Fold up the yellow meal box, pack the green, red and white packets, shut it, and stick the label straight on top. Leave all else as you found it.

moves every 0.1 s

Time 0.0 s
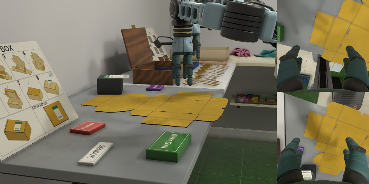C512 R557541647500600500499500400112t519434631i519566631m481566631r481434631e627495675 L535551551500600500501500600112t519566631i519434631m481434631r481566631e564506480

R501499499 L501499499
R501496499 L501497499
R501489499e499490500 L501490499e500491501
R502480499e500481500 L501480499e500482501
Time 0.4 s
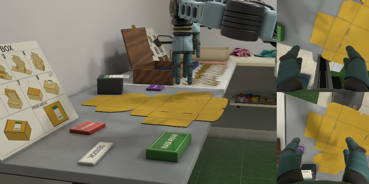C512 R557539647500600500499500400112t519434631i519566631m481566631r481434631e627494675 L535550551500600500501500600112t519566631i519434631m481434631r481566631e564505481

R502472499e500473499 L501471499e500474501
R502469499e500470499 L502469499e500472501
R501469499e499470499 L501469499e500472501
R501472499e499472500 L501473499e500473501
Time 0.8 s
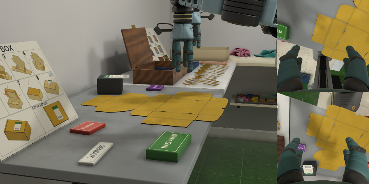C512 R557529647500600500499500400112t519434631i519566631m481566631r481434631e627485675 L535540551500600500501500600112t519566631i519434631m481434631r481566631e564496481

R501479499e499476501 L501480499e499477500
hold
hold
hold
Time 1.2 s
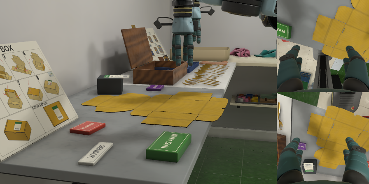C512 R557526647500600500499500400112t519434631i519566631m481566631r481434631e627479676 L535536551500600500501500600112t519566631i519434631m481434631r481566631e564490480

hold
hold
B496498492
B486494477
B476490460
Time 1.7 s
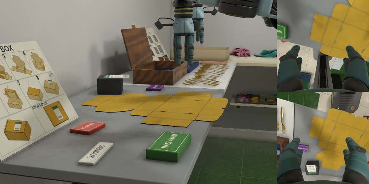C512 R564526652501600500494500400112t519434631i519566631m481566631r481434631e634480677 L538537557501600500505500600112t519566631i519434631m481434631r481566631e564490484

B468487447
B463485439
B462485438
L499500498 B467486445
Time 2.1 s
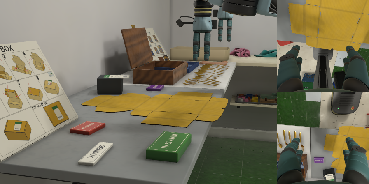C512 R601525672500600499477499403112t519434631i519566631m481566631r481434631e671480683 L558536583500600499523501597112t519566631i519434631m481434631r481566631e569490505

B475489458
B485494475
R497500498
hold
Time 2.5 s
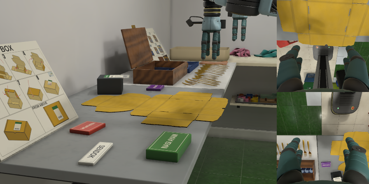C512 R614525677500600500471500404112t519434631i519566631m481566631r481434631e689479684 L565536590500600499529501596112t519566631i519434631m481434631r481566631e573490514

hold
hold
hold
hold
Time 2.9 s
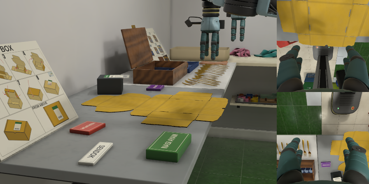C512 R613526677500600500471500404112t519434631i519566631m481566631r481434631e688480684 L565536590500600499529501596112t519566631i519434631m481434631r481566631e572490515

hold
hold
hold
hold
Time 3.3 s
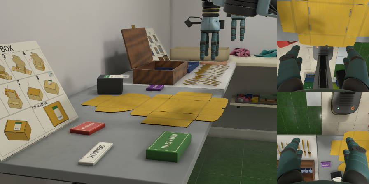C512 R613525677500600500471500404112t519434631i519566631m481566631r481434631e688479684 L565536590500600500529500596112t519566631i519434631m481434631r481566631e572490514

hold
hold
R501500501499500501500
R500503505496500502500
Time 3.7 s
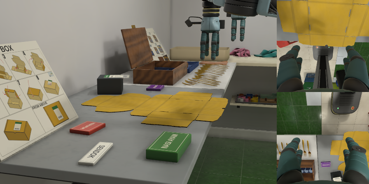C512 R613525677500600500471500404112t519434631i519566631m481566631r481434631e689480684 L565536590500600500529500596112t519566631i519434631m481434631r481566631e572490514

R498507510492499504500e504517504
R496512513488497506500e505523505
R492517515485495509500e504531506
R487524513483492510500e497542508
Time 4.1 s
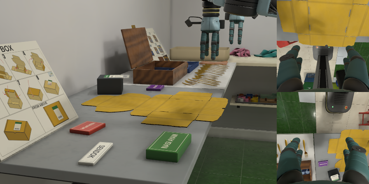C512 R611530681493599485475483405112t519434631i519566631m481566631r481434631e690487686 L565536590500600500529500596112t519566631i519434631m481434631r481566631e572490514

R479531508481489512500e489550508
R470537499480484513500e477557508
R459540489481479514500e465552506
R447539476484473515500e450545503
